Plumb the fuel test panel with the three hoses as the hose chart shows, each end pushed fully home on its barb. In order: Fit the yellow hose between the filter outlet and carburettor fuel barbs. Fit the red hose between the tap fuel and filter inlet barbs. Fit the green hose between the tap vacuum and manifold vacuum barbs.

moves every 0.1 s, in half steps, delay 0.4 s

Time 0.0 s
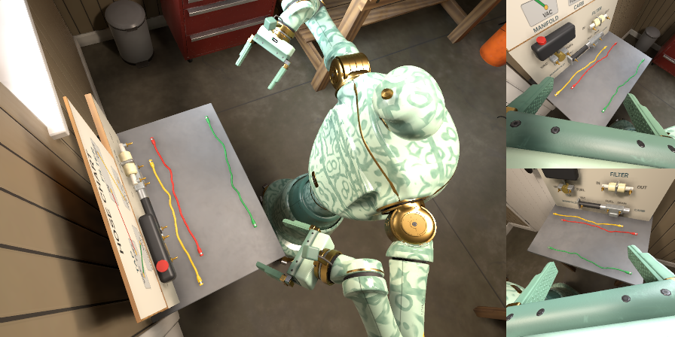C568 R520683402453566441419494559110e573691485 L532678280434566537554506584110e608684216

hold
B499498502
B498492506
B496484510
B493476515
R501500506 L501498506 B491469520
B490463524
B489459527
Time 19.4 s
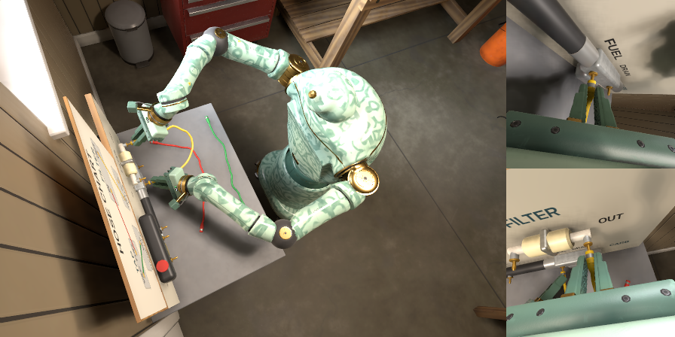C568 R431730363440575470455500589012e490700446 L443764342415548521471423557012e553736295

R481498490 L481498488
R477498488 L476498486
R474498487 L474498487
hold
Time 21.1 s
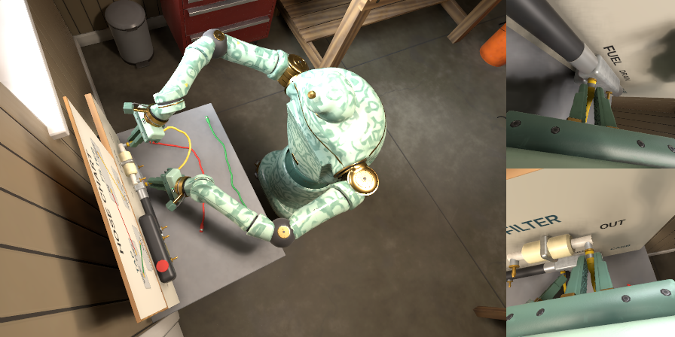C568 R428730362440574470455500589013e490700445 L440764340415548521471423557012e552736296

R513490507 L516494500
R524482514500502500500 L530488501500498500500
R534474518500504500500 L543482503498496498500
R539472522500510500500 L546480501495490492500
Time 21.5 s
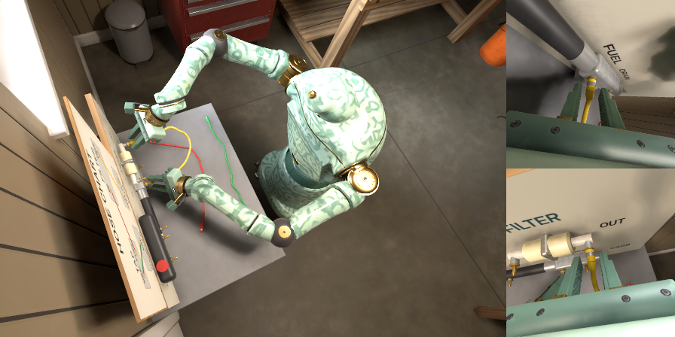C568 R429730362440574470455500589027e490700445 L441764341415548521471423557027e552736295

R539476524500518500500 L542482502493482487500
R537484530500524500509 L539488492492476483509
R538492536500526498500 L537494474490474479500
R541500542500526498500 L536498456488472479500
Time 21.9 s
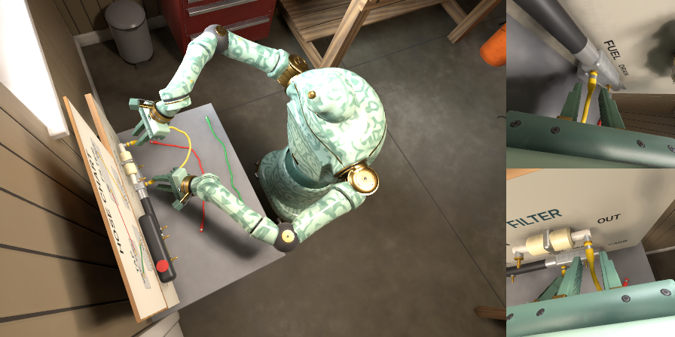C568 R435726365439574471457500590027e491697449 L448762341415549518469424557027e555733290

R543506546500528500500 L536502446488472479500e504452500
R544508550502528500500 L538502440490470479500
R544508550502528498500 L538502438490470479500
R544510550500528498500 L538504438490472479500
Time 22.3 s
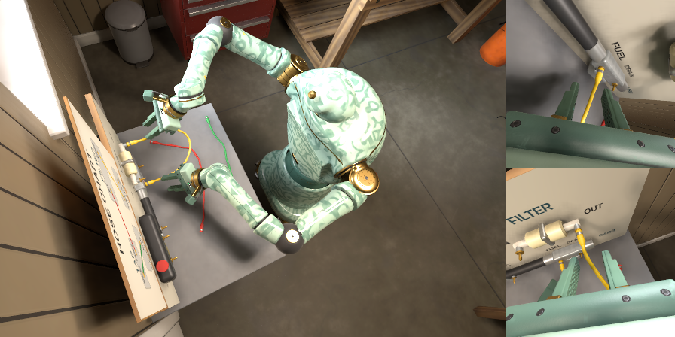C568 R443723372435574482474501597036e494692453 L456759337420560500450433555036e555724290

R542510550500528498500 L538504438488472479500
R533516545502528498500 L536502438488470477500
R520528534502528500500 L536502438488470477500
R501548524502528500500 L536504438488470479500
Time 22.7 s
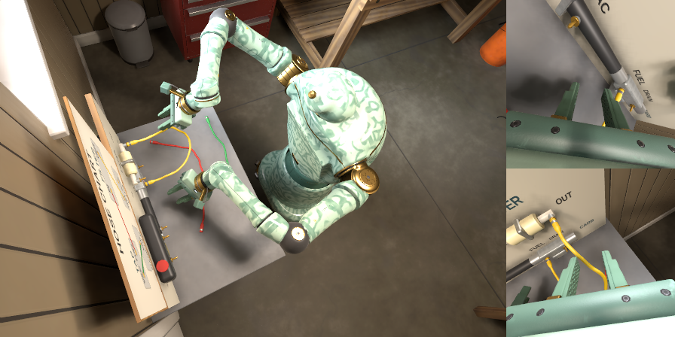C568 R452725383433574496494501600036e497688458 L464760324432571479430447547036e557716289

R481564514502528498500 L538504438490470479500
R471572507500528498500 L538502440490472479500
R468576505500528500500 L536502440488472479500
R466574506500526502500 L536502440488470479500
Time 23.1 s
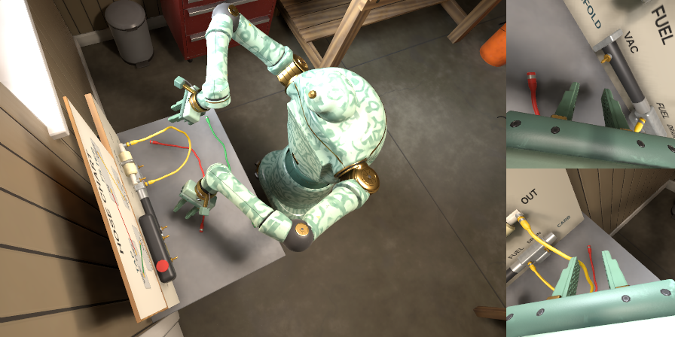C568 R458730391433574510515501599036e497688458 L472762310451577460414463535036e557710291

R466574506500526502500 L536502440488470479500
R466572502500526500500 L534504442490472481500
R462568498500524500500 L531510448490474481500
R457560491500520500500 L524522461490478483500
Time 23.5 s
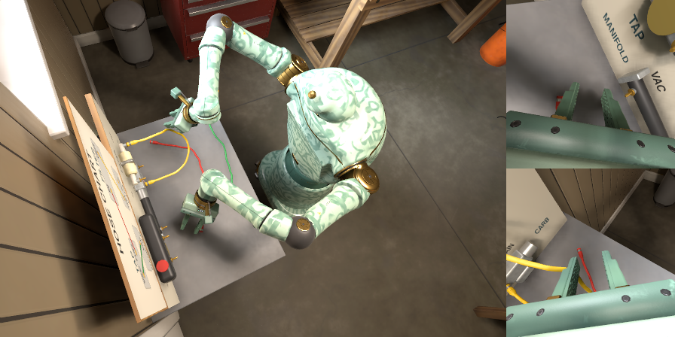C568 R451747393438575524536500593036e492695450 L479763297473579445404479518036e557707293

R450550483500514502500 L516534480493484489500
R454536481500510502500 L509534493495488492500
R468520483 L504526498497492494500
R483508490498502500500 L502514500
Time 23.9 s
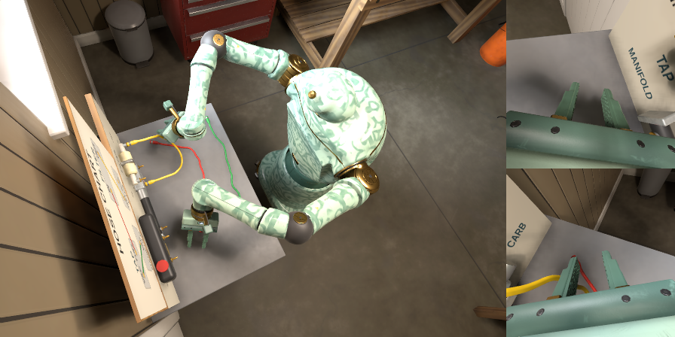C568 R443762393444575536554500584036e488705441 L486765285496577436400494499036e554707296

R493500495 L502504502
hold
hold
hold
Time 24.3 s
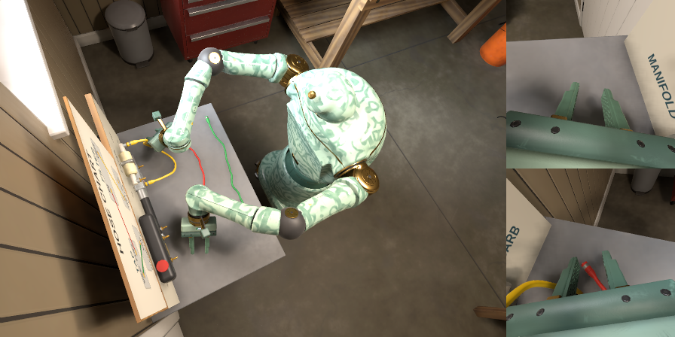C568 R434770389447574540560499580036e488711433 L488772283506575434400500491036e551711299

hold
R515494506500498500500 L502496500
R532486513500494500500 L500494498
R555474524500490500500 L500490496
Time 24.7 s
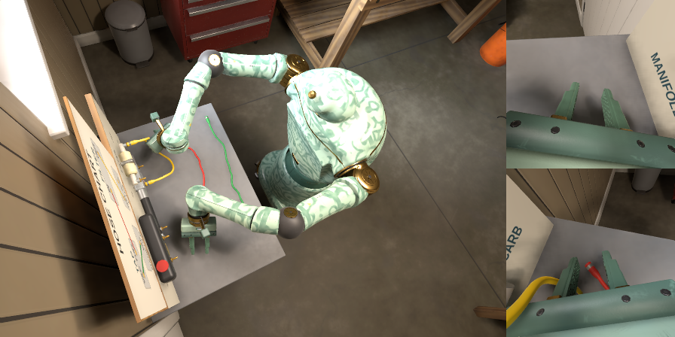C568 R434770389447575540560500580036e488712433 L488772283506575434400500491036e551711299

R576466532500486500500 L502488496
R586462537500484500500 L501488494
R591460539502484498500 L499486494
R591464539502484498500 L499486494
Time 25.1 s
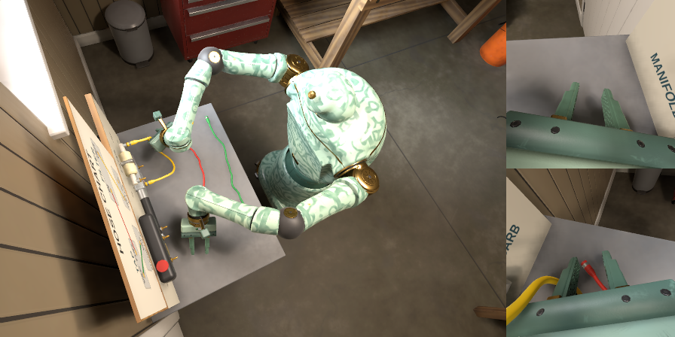C568 R438768390445575538557500582036e488708439 L488772283506575434400500491036e552711299

R586476537502484498500 L501484492
R576508534502482498500e510486541 L499482490
R559542528502480498500 L499480488
R534562516500480498500 L499482488498500500500
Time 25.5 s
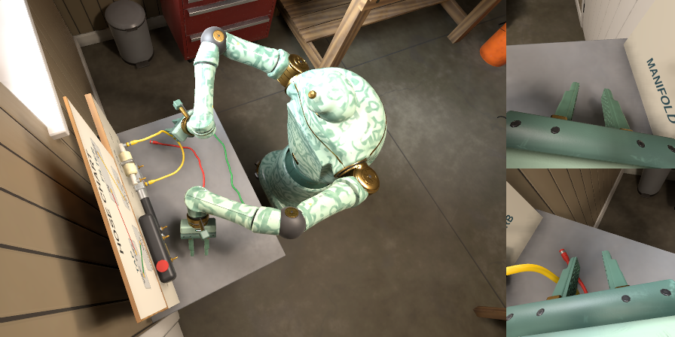C568 R459759399440574529544501590036e491699453 L487769281506575434400500491036e552709299

R509564505500482498500 L499486488
R475544489500488500500 L499496494
R447520471500494500500 L500508498
R430506463500496500500 L500514498
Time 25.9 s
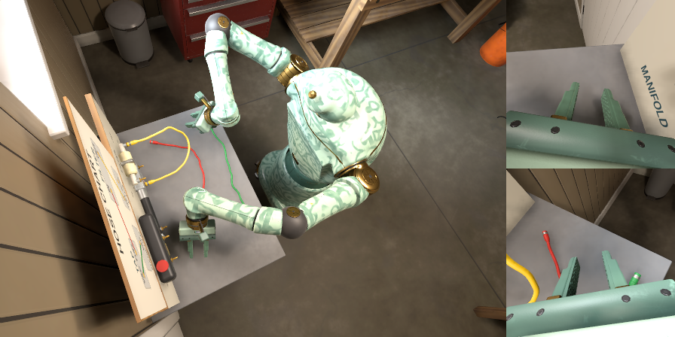C568 R471764404436574521532500595036e491700460 L487766279506575434400500491036e553708298

R423500460 L502516498
R419496458500498500500 L502516500
R419494456 L502518500
R421496460500498502500 L500516500
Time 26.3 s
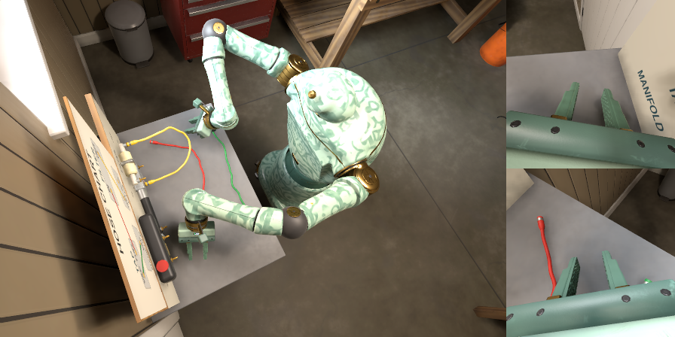C568 R461772400435574517525500597036e489706458 L487767277506574433400500491036e552709298

R430496463 L500514502
R447496471498498502500 L502510502
R466494482 L502506500
R485496492 L502502500
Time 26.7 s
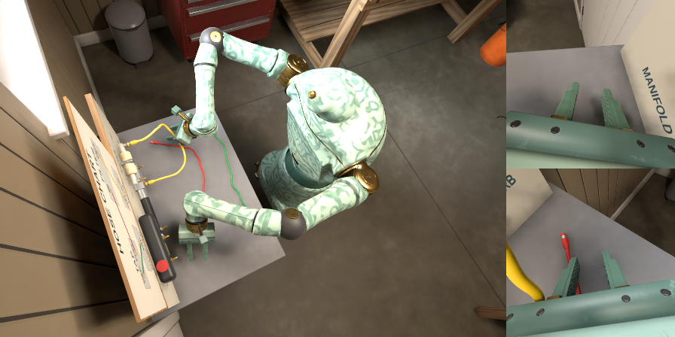C568 R446772392435574517524499597036e487710451 L487770277506574433400500491036e552711298

R496496496
hold
hold
R502498500
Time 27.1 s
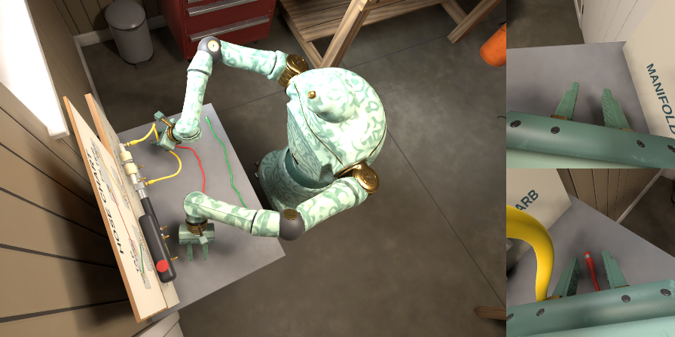C568 R435772387435574516523500597036e486712446 L487772277506574433400500491036e552712298

hold
R509496505 L500498504
R521488510 L501496508500502500500
R540478520 L502492516500508500500
R562466534500500498500e512460537 L503490524500514500500
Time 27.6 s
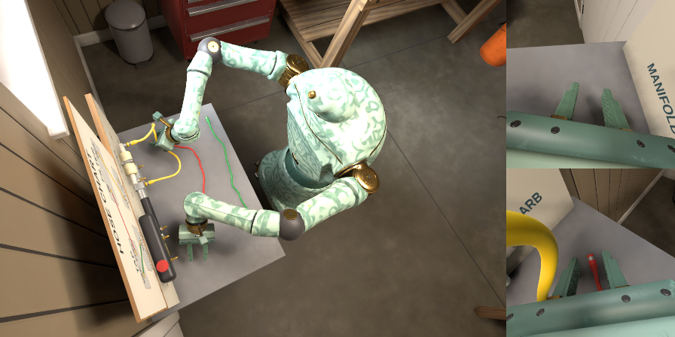C568 R435772387435574516523500597036e486712446 L487772277506574433400500491036e552712298

R579456542e517452546 L501488530500516500500
R587454545 L501486532500516500500
R587458545 L502488534500518500500
R583464543 L500488536500520500500
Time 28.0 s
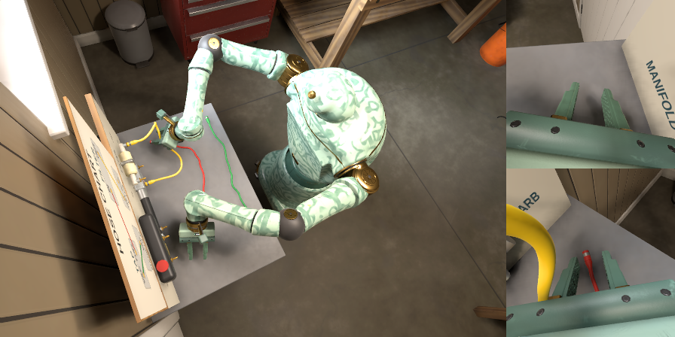C568 R441769390434574515523500597036e488707452 L487772280503574433400500496036e553710297

R575488540 L499484544500522500500
R564524533 L500482554500526500500
R545552523 L500482556500530500500
R521564510 L502486552500528498500
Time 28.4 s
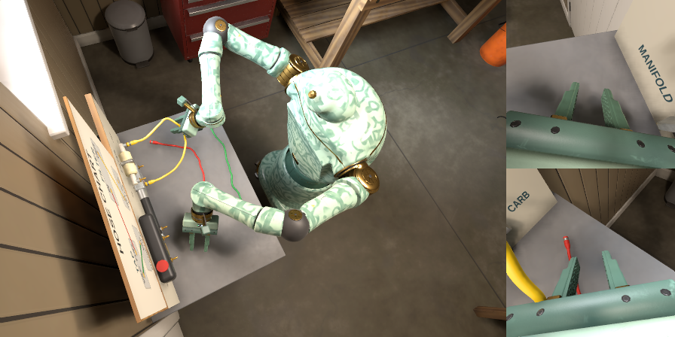C568 R462758400434574514522501598036e492698462 L487769288492574433401500511036e554707296

R489554495502500498500 L500494540502522498500
R455530479 L500504522502512500500
R434510467 L501512506500506500500
R425500460 L500516502
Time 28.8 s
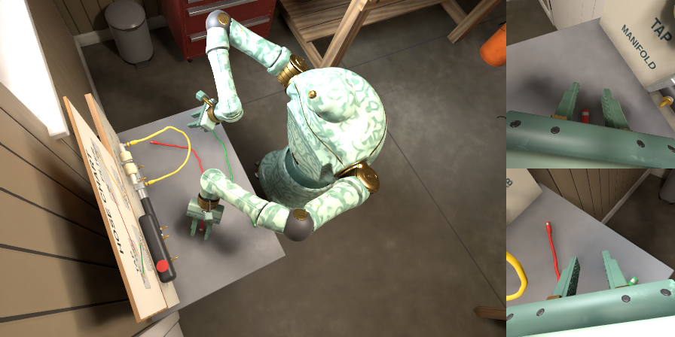C568 R471766405434574515523500597036e491702463 L487765299480574436404500529036e556703296

R421498458 L500516500
R419496458 L500516500500502500500
R421496458 L500518500
R423496460498498502500e494514458 L502516500
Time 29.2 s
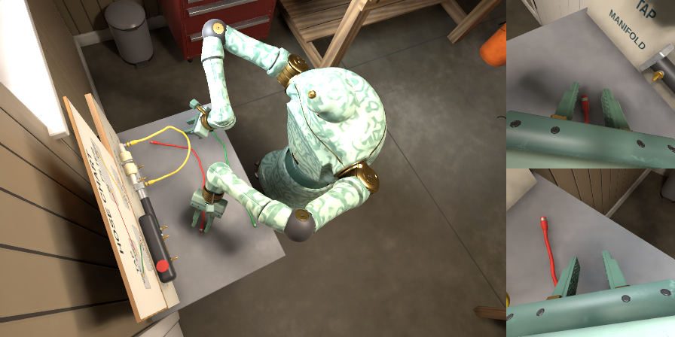C568 R460772400435575516523499597036e489706458 L486767303475574438407500538036e556704296

R436496467e496508466 L502512500
R457496476 L500508502
R476494486 L500504502500502500500
hold
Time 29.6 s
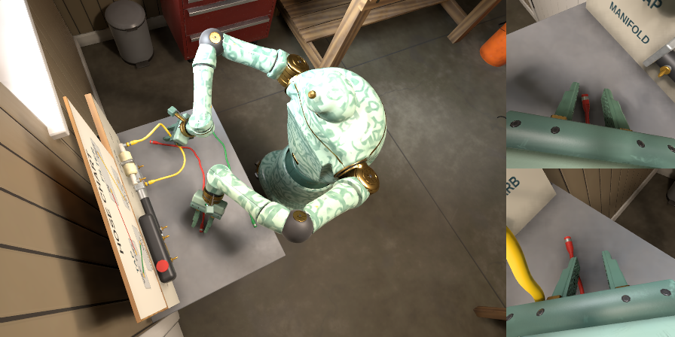C568 R443772391436575516523499597036e487710450 L486771303474574438408500539036e555706295

R500496498
R500498500
hold
R500504500 L502506504
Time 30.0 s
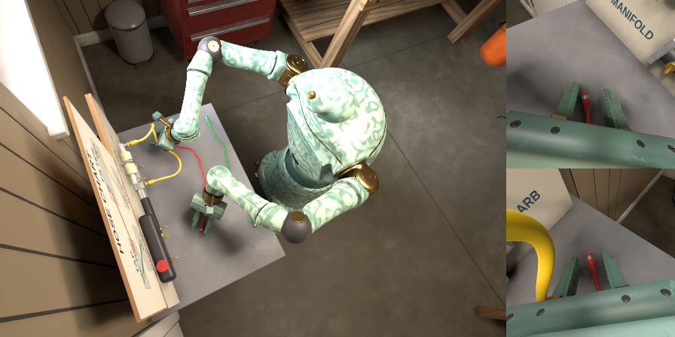C568 R435772387435575515523499597036e487711446 L486772303474574438408500539036e555707295

R502512500500502502500 L505520510
R500520500 L505530512
R500526498 L505534510
R500524500 L503530506
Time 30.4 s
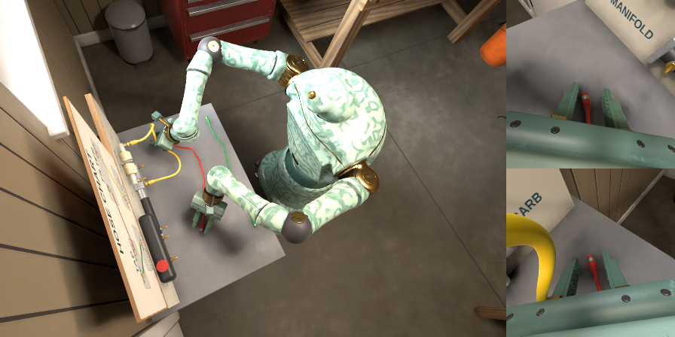C568 R434772387435575515522500597036e487711446 L486773303474574438408500539036e555707295

R502518502 L502520502
R502510502 L502512500
hold
hold
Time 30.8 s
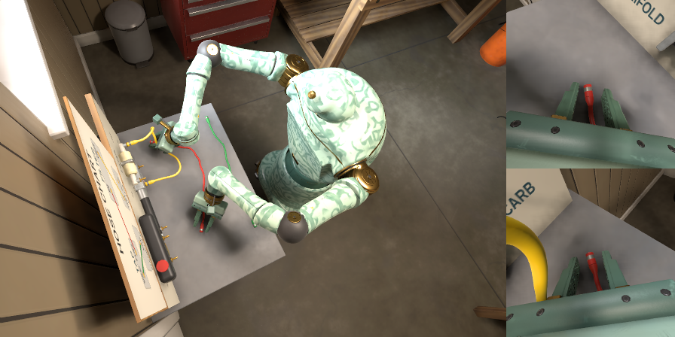C568 R434778386435574516523500597036e486714445 L487780305474574438408500539036e553711296

R500506500500500498464 L502504500502500500464
R500504500 L502502500
hold
R500502500 L498502500
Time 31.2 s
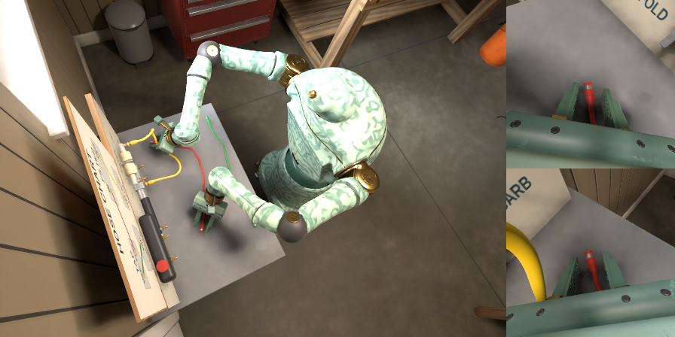C568 R434778386434573516523500597036e486715445 L487781305473574438408500539036e553712296

hold
hold
R511502505 L506500503
R523500512 L515498508
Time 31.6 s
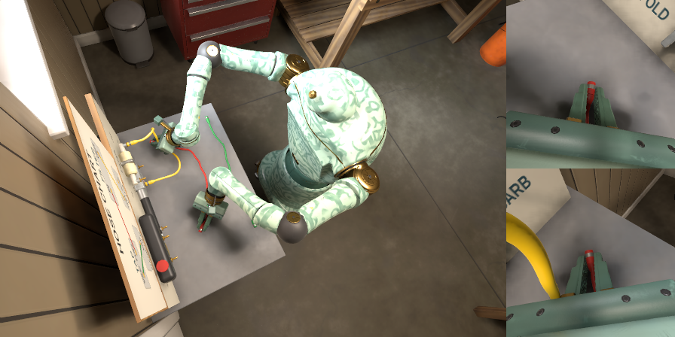C568 R434778386434574516523500597012e486715445 L487781305473574438408500539012e553712296

R545498521498498498500 L530494517502502500500
R559496528498496498500 L543490524502504502500
R568494533498496498500 L547488527502504502500
R572492533498496498500 L549488527502504502500
R572492533500496498500 L549488527502504502500
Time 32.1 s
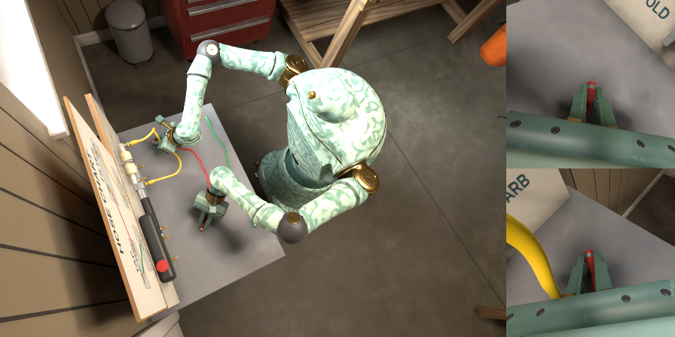C568 R438778388434574515523501597012e486714449 L489781307473574439408499540012e554710295

R572492533500496498500 L549488527502504502500
R570492533500496498500 L549488529502504502500
R568488531498496498500e511480527 L547484529502504502500
R561470522496492498500 L539468528504508504500
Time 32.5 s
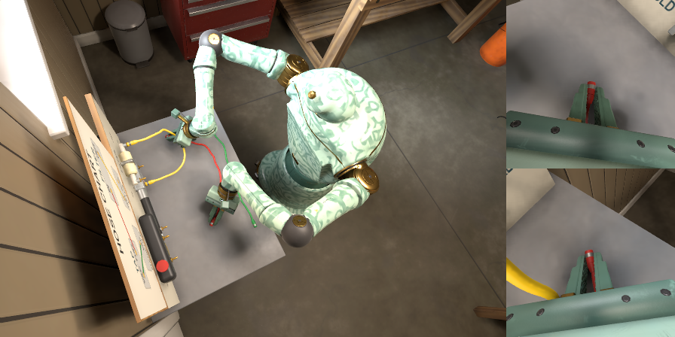C568 R452777395434574511519503598012e488711458 L500778312469575441410497543012e558706292

R549450511496486498500 L527448525507514505500
R533428490494480499500 L508434517509520507500
R517414470492476499500 L488428505509524509500
R503412451490472499500 L466438485511526513500
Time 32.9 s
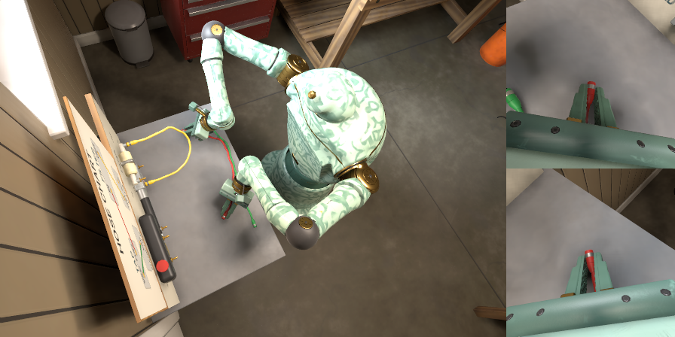C568 R467774401434575507515504599012e490706465 L510775318465575444412494547012e561702290

R491418437488470499500 L452452469513528513500
R486422427488470497500 L443460460511528513500
R484426421488472499500 L441462456511528513500e551528454
R479438416488474499500 L447464459511524513500e544526463
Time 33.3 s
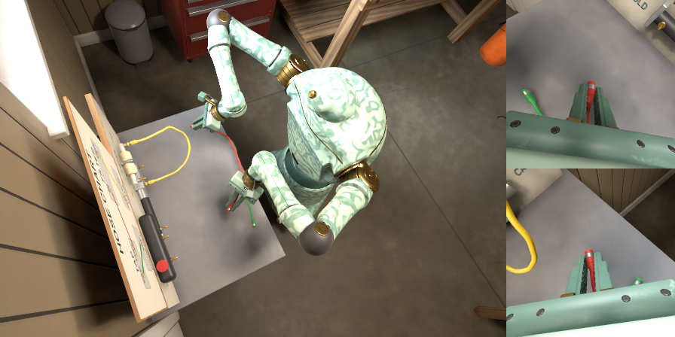C568 R473758398435575492499509600012e494701471 L510760321452576456421485560012e571698283

R476454410490478499500 L452468463509522511500e531528473
R474466406492482501500e487492439 L454472465507518509500e522522480
R471472402492486501500e491490431 L458474466507516509500
R471474400492486501500e490500425 L461472470507516509500
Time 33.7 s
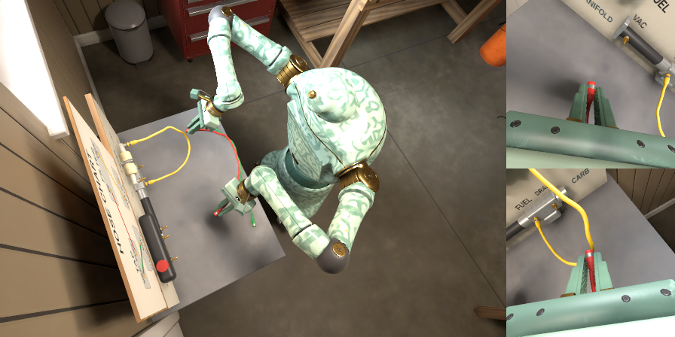C568 R470742381440575472477517596012e493699468 L498751312438574474436472572012e581703273

R469478401494486501500 L459474470507516507500
R466480409494488503500 L457478470507514507500
R465482421494490503500 L459480472505512508500
R462488442496494502500 L459486474502508504500
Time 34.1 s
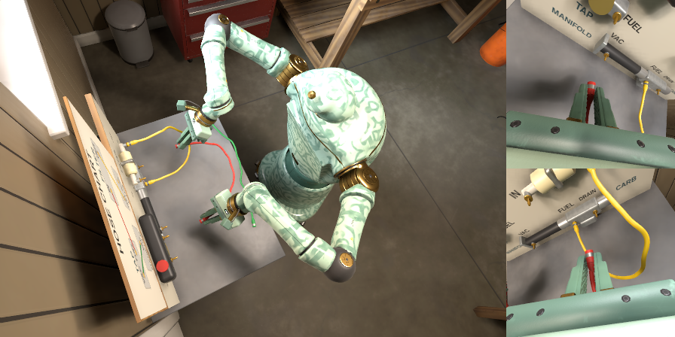C568 R464735361445574461466523591012e491698453 L488745305431571487449464578012e585708270

R460494462498496502500 L459492478502504502500
R468498479 L468498485
R479498488 L481498490
R491498495 L492496497
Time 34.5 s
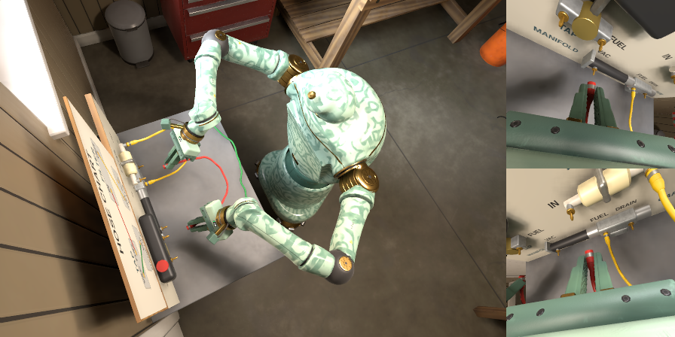C568 R455731341449572454458526587012e491699438 L477741297427568498459458581012e583711270

hold
R500500502
hold
L502498500
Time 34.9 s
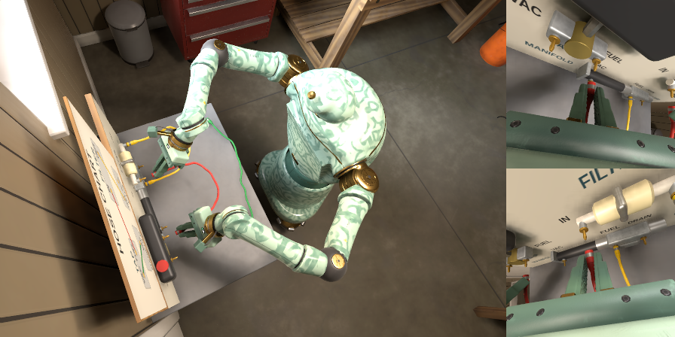C568 R450730337449572453456526586012e491701434 L472741295426568498459458581012e580711271

hold
hold
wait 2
R496496498 L498498498
R491496495 L492498497
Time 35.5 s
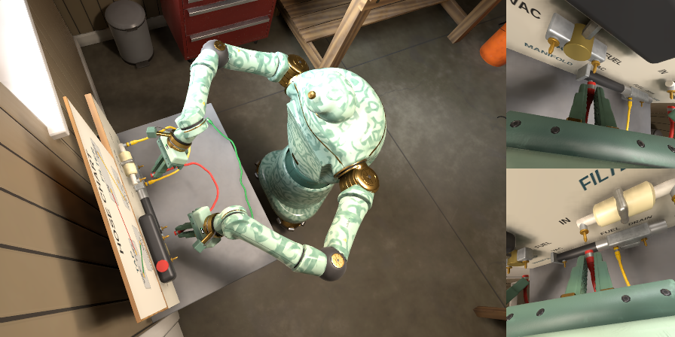C568 R450731337449572453457526586012e491701434 L472741295426568498459458581012e580711271

R491496491 L487498495
R489496493 L487498495
R491496495498500500500 L489498495
R491498495 L491498495
R491498495 L491498495
R489496495 L491498495
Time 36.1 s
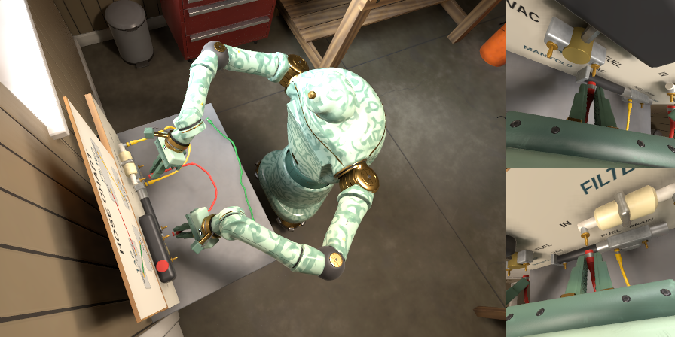C568 R448730336449572453457526586012e491701432 L469741294426568498459458581012e578712272

L494498499
hold
hold
R491498495 L493498495
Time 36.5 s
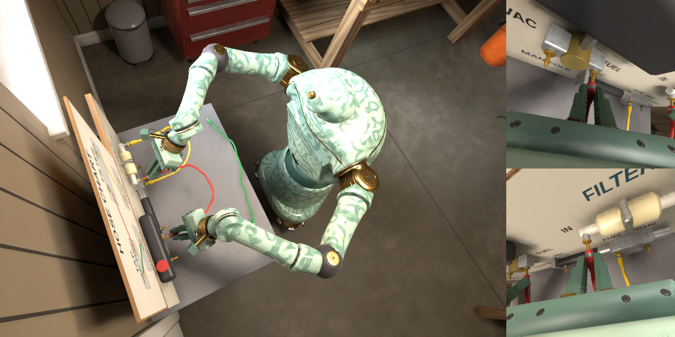C568 R446730335449572452457526586012e491702430 L467741292426568499459458581012e576712273

R483498492 L487498491
R479498490 L481498490
R479498490 L481498490
R477498488 L479498488
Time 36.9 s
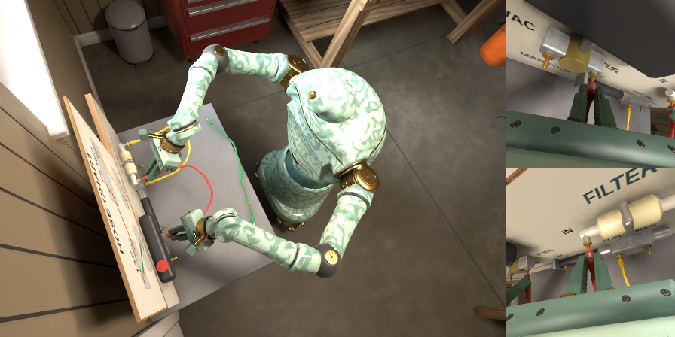C568 R445730334450572452457527586012e491702429 L467741292426568499459458581012e576712274

R475498489 L476498486
R481498492
L485496492
R487498495 L491496495
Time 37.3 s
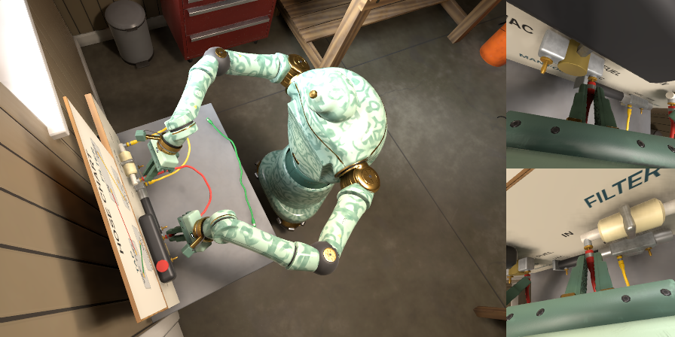C568 R444730333451573453457526586012e492703427 L465741292428569499459458581012e573712275

R494498499 L498498498e512494495
R500498502 L504498502
R504498504 L506498503
L506496503
